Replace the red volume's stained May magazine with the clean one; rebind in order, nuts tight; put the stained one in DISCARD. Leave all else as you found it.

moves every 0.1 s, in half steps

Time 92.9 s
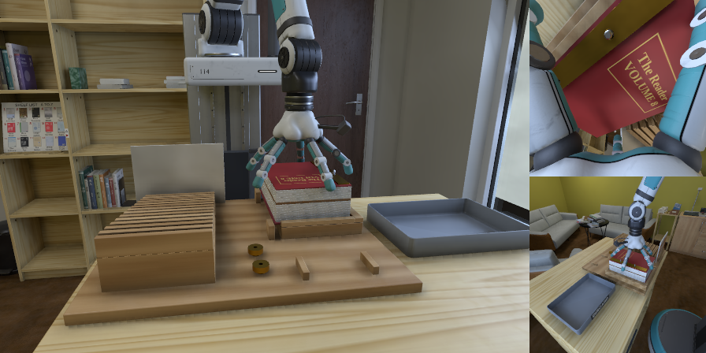C516 R517552431499600500401499486158t500383627i614463628m570595629r430595629l387464628e495400475

Rl501500501
Rt500503503m498497503r502497503
Rt500512510i499500501m493490509r507490509l501500501
Rt500521516i501500500m487482515r513482515l501500501
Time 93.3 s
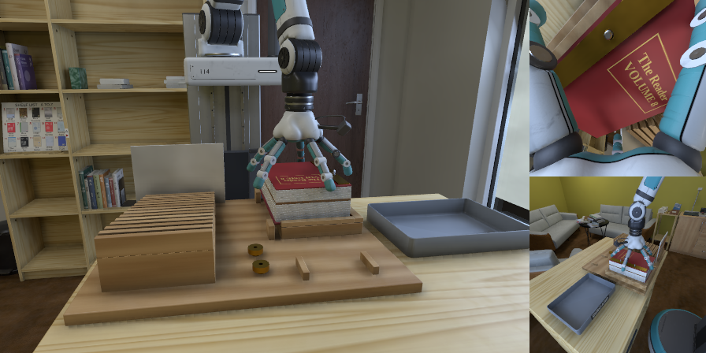C516 R517552431499600500401499486158t500385629i614463628m569594630r431594630l386463628e495400475

Rt500523516i499500502m486481515r514481515
Ri500500501m489486510r511486510
Ri498501502r506492505
Ri499500501m497496502l502500502
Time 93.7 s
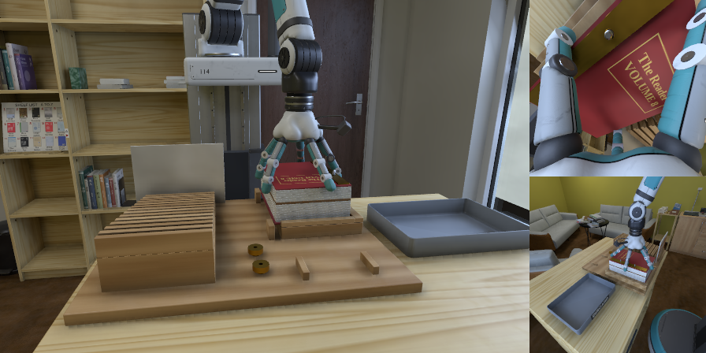C516 R517552431499600500401499485158t500408646i615463627m555576645r445576645l386463628e495400475

Rt500502501m498496502r502496502
Rt500507502i498500502m496493503r505493503
Rt500520506i495501504m490485506r511485506l505502505
Rt500532506i492502507m483476507r517476507l506502505
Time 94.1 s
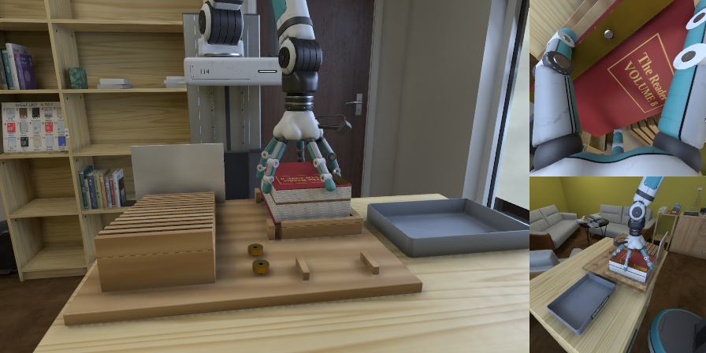C516 R517552431499600500401499485158t500410646i614463628m552573646r448573646l387464629e495400475

Rt500536506i494502506m482473507r518473507l506502505
Ri494502505r515474506l506501505
Rm487474506r512474506l506501505
Rm488473506r511473506
R497500503
R497496503m490472506
